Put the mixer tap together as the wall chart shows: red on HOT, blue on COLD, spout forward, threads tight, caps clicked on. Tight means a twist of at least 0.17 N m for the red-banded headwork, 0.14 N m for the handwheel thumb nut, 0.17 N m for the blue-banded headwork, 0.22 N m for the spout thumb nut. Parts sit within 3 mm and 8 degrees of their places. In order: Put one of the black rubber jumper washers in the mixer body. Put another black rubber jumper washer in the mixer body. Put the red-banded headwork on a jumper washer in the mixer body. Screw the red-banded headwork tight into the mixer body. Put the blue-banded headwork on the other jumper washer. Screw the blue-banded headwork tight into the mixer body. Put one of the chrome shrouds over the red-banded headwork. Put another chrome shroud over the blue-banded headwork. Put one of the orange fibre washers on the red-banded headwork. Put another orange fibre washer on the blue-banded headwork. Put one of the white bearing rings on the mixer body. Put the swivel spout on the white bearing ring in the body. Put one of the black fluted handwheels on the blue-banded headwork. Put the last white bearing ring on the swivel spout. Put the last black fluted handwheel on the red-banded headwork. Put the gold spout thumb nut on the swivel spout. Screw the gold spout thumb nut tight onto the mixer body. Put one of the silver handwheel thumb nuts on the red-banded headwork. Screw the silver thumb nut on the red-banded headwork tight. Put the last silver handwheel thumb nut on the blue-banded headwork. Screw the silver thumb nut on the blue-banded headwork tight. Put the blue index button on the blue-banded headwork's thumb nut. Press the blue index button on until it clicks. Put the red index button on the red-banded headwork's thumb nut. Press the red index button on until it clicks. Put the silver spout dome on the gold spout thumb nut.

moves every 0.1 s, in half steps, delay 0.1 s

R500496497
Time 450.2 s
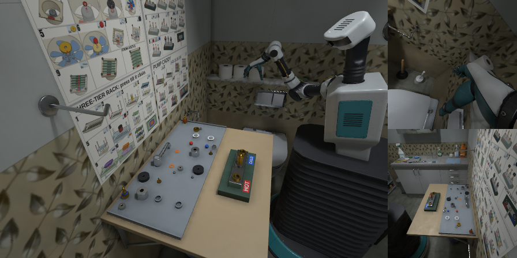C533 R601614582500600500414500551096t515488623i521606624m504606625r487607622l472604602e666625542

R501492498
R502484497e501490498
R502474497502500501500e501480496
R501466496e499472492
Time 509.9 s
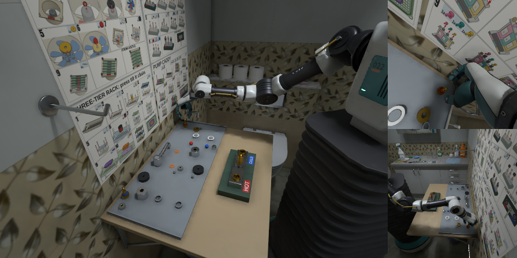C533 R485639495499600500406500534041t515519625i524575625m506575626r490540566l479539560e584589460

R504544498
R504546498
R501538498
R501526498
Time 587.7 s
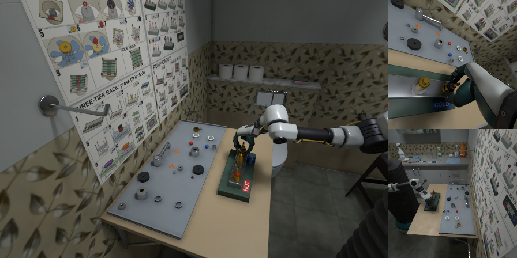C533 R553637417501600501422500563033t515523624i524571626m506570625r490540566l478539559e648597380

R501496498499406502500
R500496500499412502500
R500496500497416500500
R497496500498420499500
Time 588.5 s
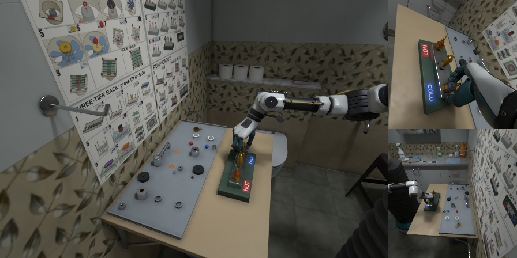C533 R553638417500600502418501442033t515523624i524571626m506570625r490541566l478539559e646580403

R500494497498406499500
R499494494497432500500
R499494494498468499500
hold
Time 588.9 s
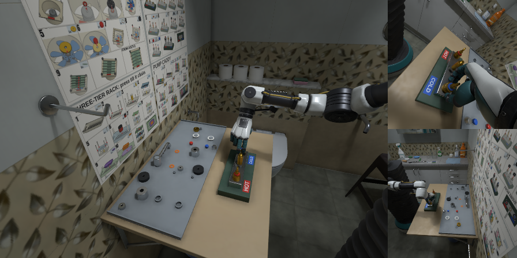C533 R552637417499600501461500408033t515523624i524571626m506570625r490541566l478539559e626578399

hold
hold
hold
R502496497500502500500t500505500i500494500m501495500
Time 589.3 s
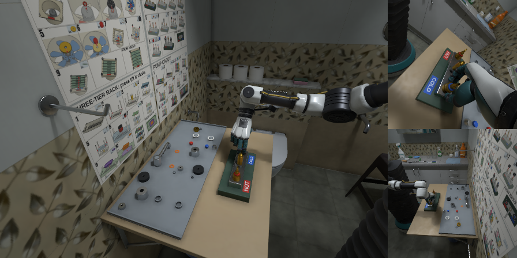C533 R552637417500600501463500407033t515523624i524571626m506570625r490541566l478539559e624577398

R502496497500506500500
R504496498500516500500i500494500m500495500
R501496498500528500500t500500499i500498500m499500500
R502496497500548500500t500505499i500497499m500498499r500500499
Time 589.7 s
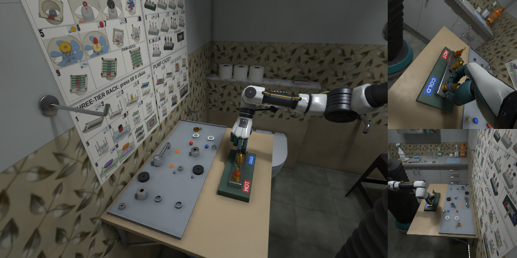C533 R552637417500600501455501411024t515527624i524565626m506565625r490541566l478539559e626578399

R501496498500568500500t501512497i499494498m500495498r500500497l501501498
R504498498499580502500t501515496i499493497m500493497
R503496500500584503500t502516495i499492497m500493497r500500497l501501497
R501496498502582501500t502513497r500500497
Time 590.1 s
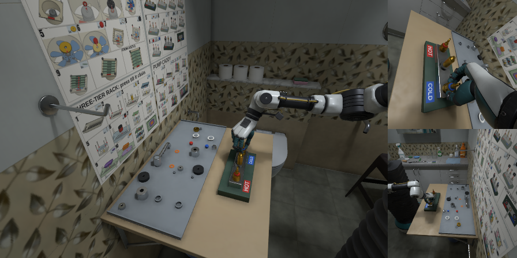C533 R553637417500600500417501444020t514530623i524564625m506565625r490541564l479540557e642580402

R500496497499582502500t503514496i498491497m500492497l500500498
R501496496499580502500r500500497l500500498
R500496497502582501500l500500498
R500496497502588501500t503517495i498490497r500501497l500501498
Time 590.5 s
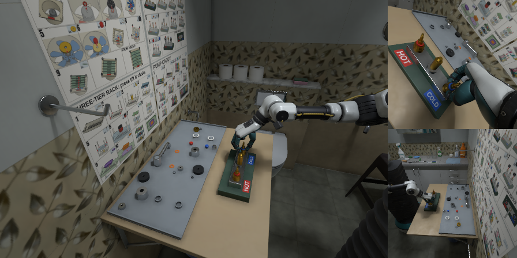C533 R553637417500600500400500501020t515530623i524564625m506565624r490541561l479540555e654584400

R500496497500592500500l500501498
R500496497500600500500r500501497l500501498
R500496497500608500500l500501498
R498496499501612498500
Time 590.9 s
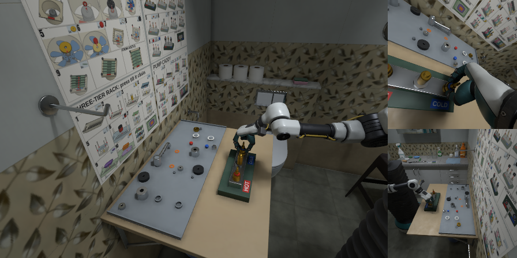C533 R553637417499600499424500565019t515530624i524564625m506565625r490541557l478541552e651595385

R498496499501616498500t502516495r500501499
R501496498501614498500
R501496498500614497500
R501496498500616497500
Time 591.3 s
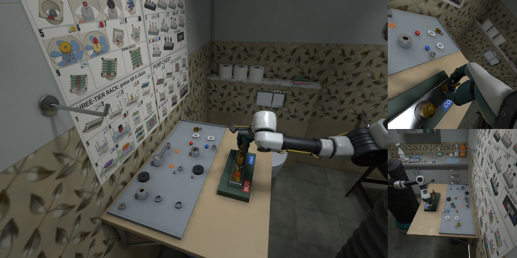C533 R552638417498600500498500600019t515530624i524564625m506564624r490542556l478542551e633599369

R501496498500612497500t502514496i499492498m500494498r499501499
R501496498500614497500t502516495m500493497
R501496498500606497500t503516495
R502494497500568497500
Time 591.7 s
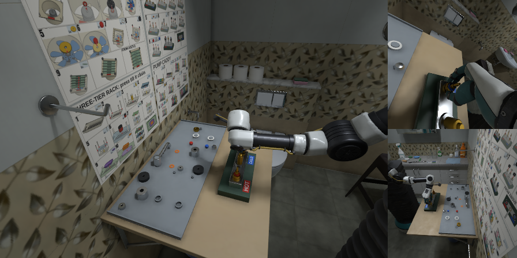C533 R552638417499600501572500569019t514530624i524563625m506564624r490543556l478542551e611590366

R502494497498526499500t504515496
hold
hold
Rt503509498i499495499m500496499
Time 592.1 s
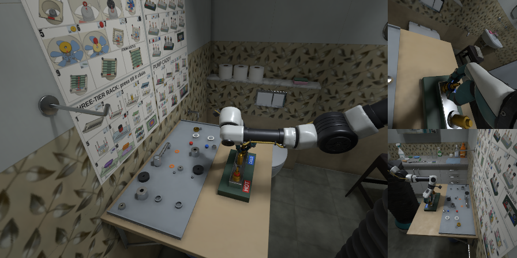C533 R552638417499600500585500553020t514530624i524564625m506564624r489543556l478542551e603583367

R502496497500496500500t501503499i500498499m500499499
R502496497500486500500t500499500i500501500m500501500
R501496498500472500500t499497500i500503500m500503500
R501496498500450500500t499496500i500504500m500504500
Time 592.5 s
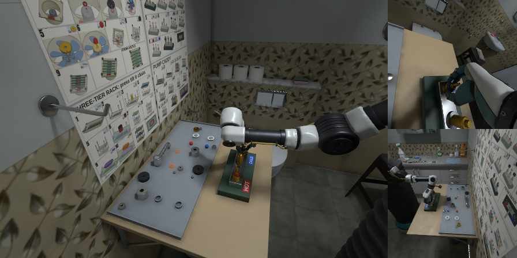C533 R552638417499600500580500559022t515528624i525565625m506566625r489543556l478542551e604584367

R502496497500428500500
R504498498501408498500t500498500i500503500r500499502l500499501
R502498497502396501500t500499500i499502500r500498504l501498503
R502498497502388501500t501499500i499502500m500501500r500499503l501497504
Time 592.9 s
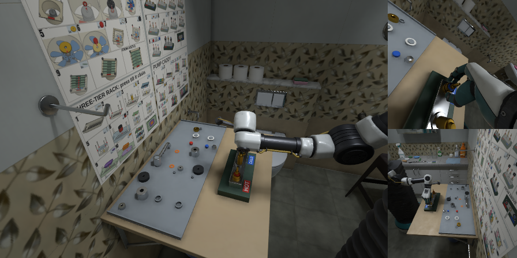C533 R552638417500600500536500593029t514525624i525569625m506569624r490542557l478541552e616593365

R503496500502388501500m500501501r500499506l501499505
R501496498500388500500
R501496498500388500500l500500502
R501496498500388500500t500499501r500500502l500500502
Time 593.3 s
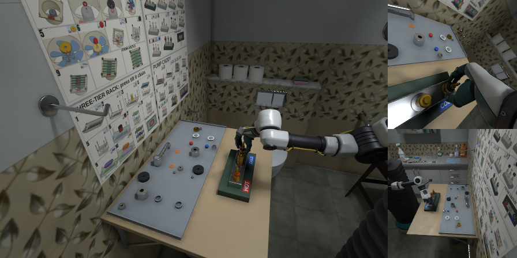C533 R553637417501600500455500589031t515524624i524570625m506570625r490541563l479540557e638599371

R501498498499388502500r500500502
R500498497499396502500
R498496499499404502500r500500502l501500501
R498494499497412500500
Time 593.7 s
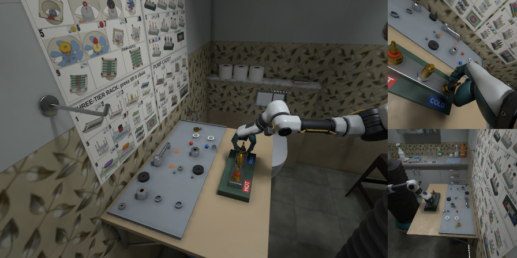C533 R553638417500600502405500530032t515523625i524570625m506570625r490541565l478539558e653592389

R500496500497416500500
R500496500497420500500l500500501
R500496500498420499500
R497496500498418499500
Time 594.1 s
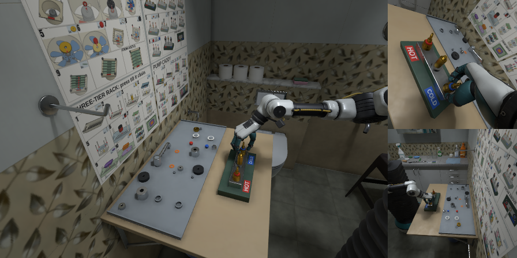C533 R553638417500600501405500469032t515523625i524570625m506570625r490541566l479539559e652582401

R498496499498416499500r500499500
R498494499498410499500
R500494500498406499500
R501494496497430500500
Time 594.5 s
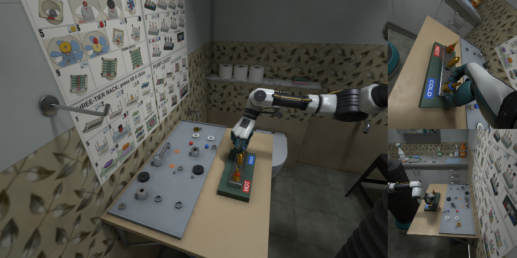C533 R552638418500600502442501418032t515523625i524570625m506570625r490540566l478539560e636580401

R500494493498468499500
hold
hold
hold
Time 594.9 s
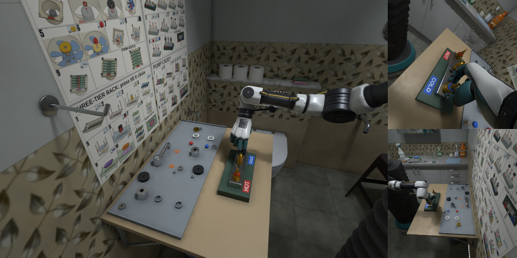C533 R552638417500600501463500407032t515523625i524570625m506570625r490540566l478539560e624578398

hold
R501496498500502500500t500506500i500496500m500495500
R502496497500506500500
R502496497500516500500t500506500i500495500m500495500
R502496497500528500500t500502499i500501500m500499499
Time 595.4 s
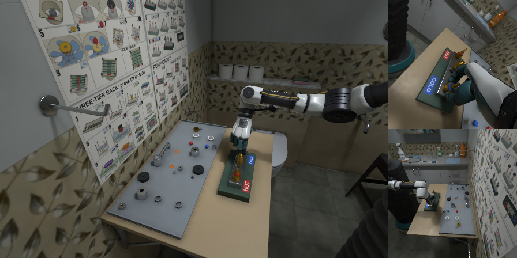C533 R552638417500600500461500408026t515527625i524568625m506567626r490540566l478539560e625578398

R502496497500548500500t501507498i500499500m500498499r500500499l500500499
R502496497500568500500t502513496i499496499m500496498r500500497l501500497
R502496497499580502500t503519494i499492498m499493497
R502496497499586502500t503520493i499492497m499491496r500500497
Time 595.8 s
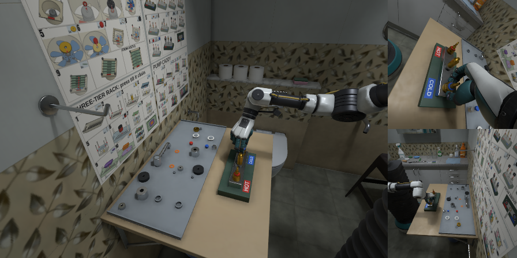C533 R552638418501600501433501426022t514529624i524566625m506565625r490540565l478539559e637579401

R502496494500584503500t503520493i499491497m499490496r500500497l501500498
R499496494500582503500t503520494l501500498
R499494494500582503500t503519494r500500497l500500498
R499494494499584502500m500491497r500500497l500500498
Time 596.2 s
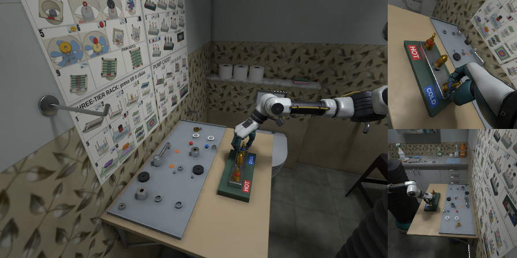C533 R553638417500600500402500478019t513530624i524565625m506564624r490540562l479539556e652582401

R498496496500588500500t504519494l500500498
R498496496502592501500r500501497l500501498
R498496496502600501500
R497496498502608501500
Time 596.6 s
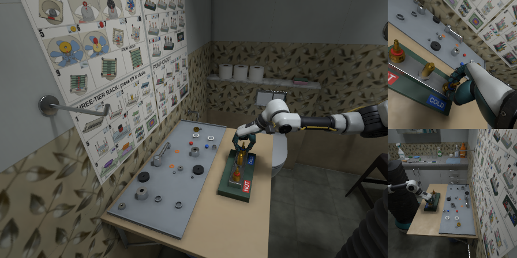C533 R553638417500600499409500541019t514530624i524565625m506564625r490540559l479540553e654592389

R497496498501612498500t503518495i499492498r500501499l500501498
R497496498501614498500
R497496498501616498500
R498496499501616498500t502517494i499493498m500493497r500502499
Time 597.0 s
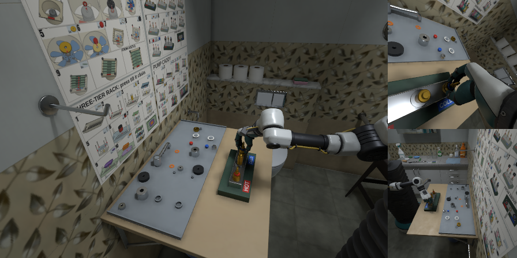C533 R553638417499600499466501594019t514530624i524565625m506563624r490541557l478541551e639599372

R498496499501614498500t502516495i499494498l500501500
R498496499501614498500t502515496i499495499m500494498
R500496500501614498500
R500494500501606498500
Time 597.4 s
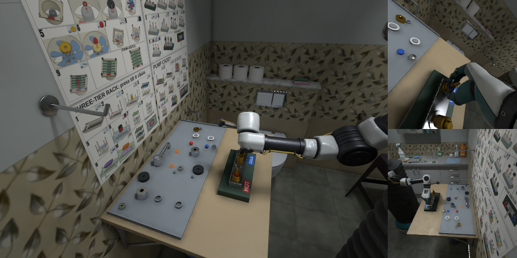C533 R552638417499600500548501588020t513530624i524565625m506564624r490543556l478542551e616593365

R501494498500566497500
R503494500500526497500
Rt504513496
Rt504512497i499496499m500494498
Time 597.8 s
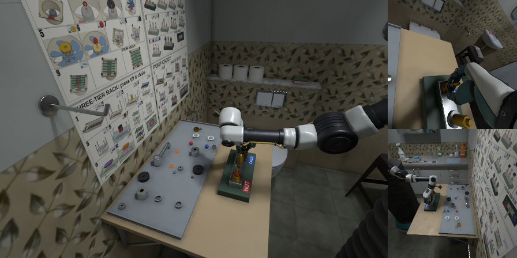C533 R552638417500600500584500554020t513530624i524565625m506564625r490543556l478542551e603583367

Rt502509498i499497499m500496498
R503496500500498500500t500503500i500499500m500499500
R503496500500496500500t499499500i500501500m500501500
R503496500500486500500t499497500i500503500m500504500
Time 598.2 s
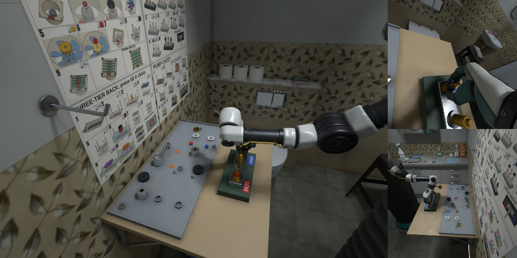C533 R552638417500600500584500554021t514529624i523565625m506564625r490543556l478542551e603583367

R503496500500474500500t499496499i500505500m500506500
R502496497500450500500i500503500m500504500
R500496497502428501500
R502498497502410501500t501498500m500501500r500500503l501498503
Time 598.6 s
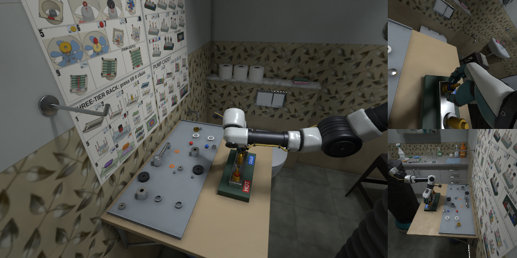C533 R552638417500600500571500570030t513525624i523569625m506569625r490543556l478542551e608588366

R502496497500396500500t502499500i500501500r500499504l500499503
R504496498501388498500r500498507l500499504
R501496498502388501500l500499502
R501498498502388501500r499500503l501497504
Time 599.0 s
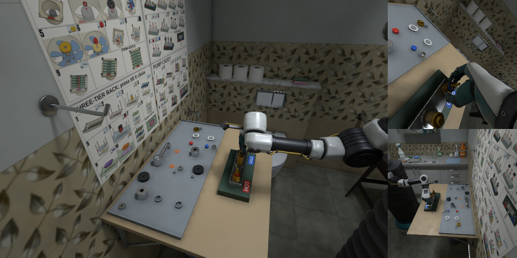C533 R553638417500600500505500600032t514523624i523570625m506570625r490542560l478541554e628598367

R501496498500386500500r500500502l501498503
R501496498500388500500r500500502l501499503
R498496499499388502500
R500498497499396502500
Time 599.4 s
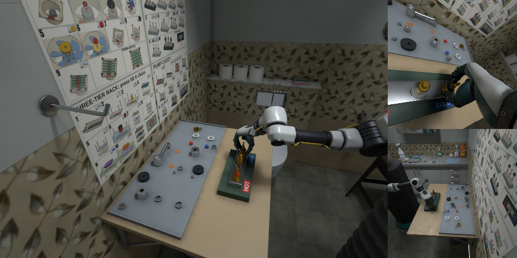C533 R553638417501600501429500571032t514523624i523570625m506570625r490541564l479538558e648597380

R500496497497406500500r500499501l500501501
R498496499497414500500
R499496502497416500500
R499496502497420500500
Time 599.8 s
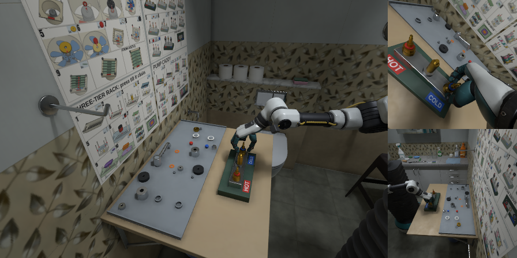C533 R553638417500600501400500506032t515523624i523570625m506570625r490540566l479539559e654587396

R500496500498420499500
R500496500498418499500
R500494500498416499500
R498494499498410499500
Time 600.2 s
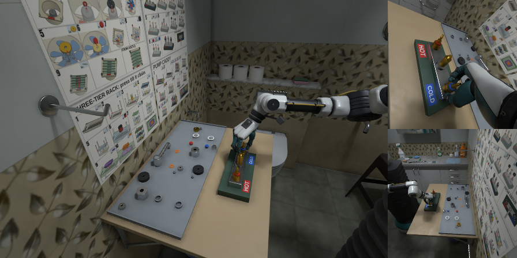C533 R553638417500600502414501449032t515523624i523570625m506570625r490540566l479539559e646581402

R498494499498406499500
R499494494497430500500
R500494493498468499500
hold
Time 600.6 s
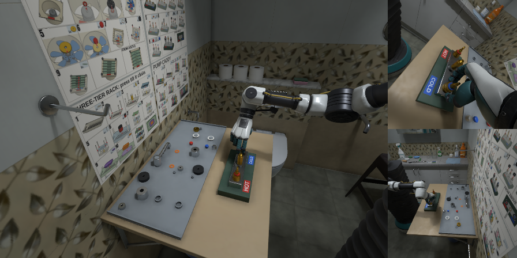C533 R552638417499600501459500409032t514523624i523570625m506570625r490540566l479539559e626578398

hold
hold
hold
R501496498500502500500t500504500i500496500m500496500
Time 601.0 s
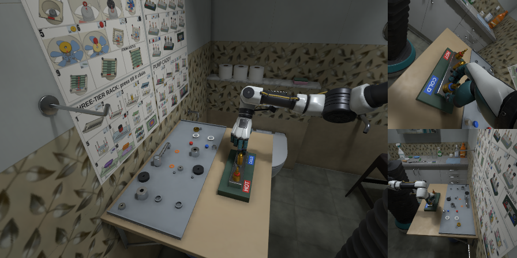C533 R552638417500600501462501407032t515523624i523570625m506570625r490540566l479539559e624578398

R501496498500506500500
R502496497500516500500i500496500m500496500
R502496497500528500500t500503500i500496500m500496500
R504496498500548500500t501501500i501500500m501500500
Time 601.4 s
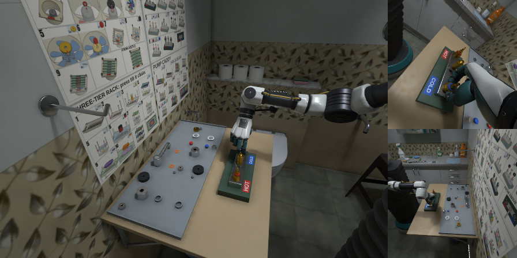C533 R552638417500600501455501411025t515527624i523566625m506566625r490540566l479539559e626578398

R503496500499568502500t501507498i500497499m500497499r500500498l500500499
R504498498499580502500t502515496i499494498m500494497r500500497l500500497
R502498497500584500500t502519494i498491497m499491496l501500497
R501496496502584501500t503517495r500500497
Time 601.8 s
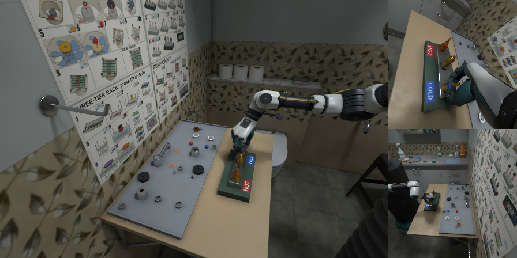C533 R553638417501600500417501444020t514530623i524565625m506564624r490540564l478539557e642580402

R501496496500582503500t503517495i499490497m500491497r500500497l501501498
R499496494500580503500l500500498
R498496496500582500500r500500497l500500498
R500496497500588500500t504517495r500500497l500500498
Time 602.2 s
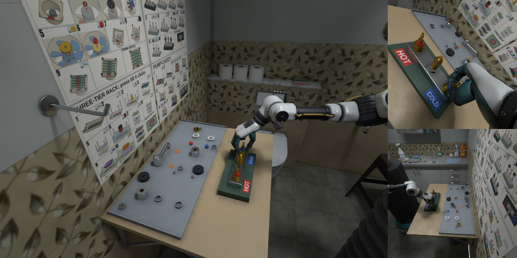C533 R553638417500600500400500500019t513530623i524564625m506564624r490540561l479540555e654584399

R500496497502592501500
R500496497502602501500r500501498l500501498
R500496497502608501500
R498496499501614498500
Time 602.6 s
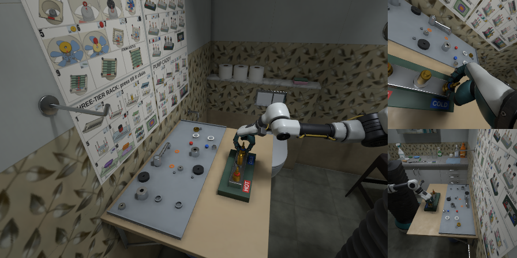C533 R553638417499600499424500565019t514530623i524565625m506564625r490540558l479540553e652595385

R498496499501614498500r499501499l500501499
R498496499501614498500
R498496499501614498500
R498496499501614498500t503517495i498492498m499494498r500501499
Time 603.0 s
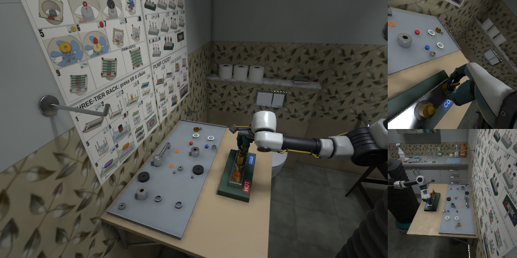C533 R553638417499600499497501600019t514530624i524564625m506563624r490541557l478542551e633599369

R498496499501616498500
R500496500500614497500t504516495r500502499
R501496498500606497500m500494498
R501494498500568497500i499493498
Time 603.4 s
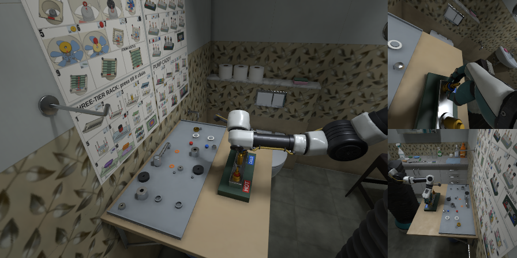C533 R552638417498600500565501576019t514530624i523564625m505563624r490542556l478542551e611590366

R502494497500526497500t504515496
hold
Rt504514496m500494498
R503496500t503511497i499495498m500496498
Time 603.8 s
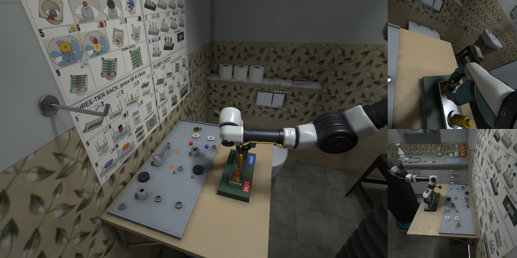C533 R552638417500600500585500553019t514530624i524564625m506563625r490543556l478542551e603583367

R503496500500498500500t501504499i500498499m500499499
R503496500500496500500t500499500i500501500m500501500
R503496500500486500500t500497500i500503500m500503500
R501496498500474500500t500496500i500504500m500505500
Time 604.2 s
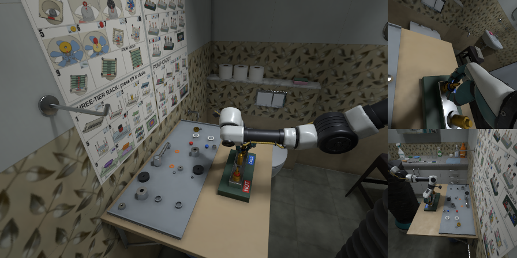C533 R552638417500600500584500555021t514528624i524565625m506564625r490543556l478542551e603583367

R502496497500452500500m500504500
R502496497502428501500m500503500
R502498497502406501500t500499500m500502500r500500503l500498504
R502498497502396501500t500499500i500501500r500499504l500499503
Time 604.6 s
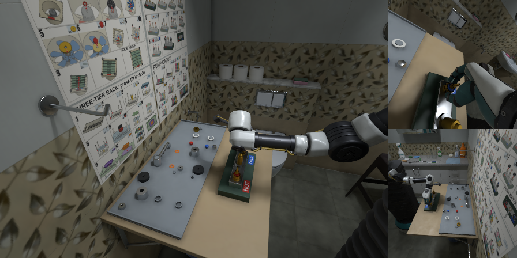C533 R552638417500600500553500585029t514525624i524569625m506569625r490543556l478542551e612591365

R501496498500388500500m501501501r500496505l501498506
R501496498500388500500r500498506l501499504
R501498498502386501500t501499501i500501501r500500504l501499504
R501498498502388501500r500501503
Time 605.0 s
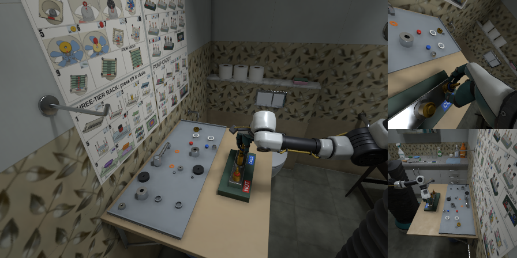C533 R552638417500600500474500597031t514524624i524570625m507570625r490540563l479539557e633599369

R501496498500388500500r500500502l500500502
R500496497499390502500
R500496497499396502500
R498496499497406500500r500500501
